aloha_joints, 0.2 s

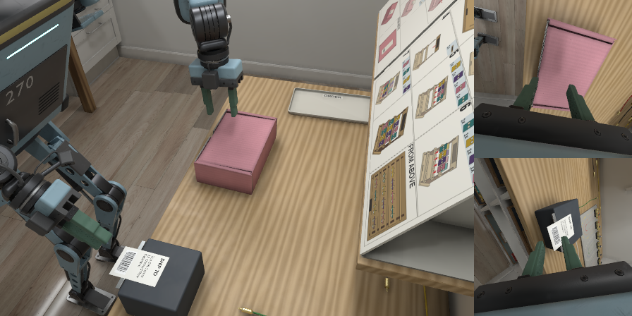R joints 138 78 -123 136 38 -57 -14, 499 -331 113, 74 3 -67, 67 0 74, 30. L joints 136 17 -113 79 109 -71 -32, 585 68 136, 11 -8 -99, 99 1 11, 51. Torso joints 412. Base. Camera 879 -624 682, -26 68 -69, 95 32 -3
[2.374, 0.294, -1.968, 1.387, 1.910, -1.233, -0.562, 0.46, 2.413, 1.356, -2.149, 2.366, 0.668, -0.989, -0.252, 0.27, 0.412, 0.000, 0.000, 0.000]

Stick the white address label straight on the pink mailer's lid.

[2.343, 0.320, -1.912, 1.234, 2.020, -1.350, -0.735, 0.46, 2.370, 1.371, -2.117, 2.364, 0.654, -0.988, -0.279, 0.27, 0.414, 0.000, 0.000, 0.000]
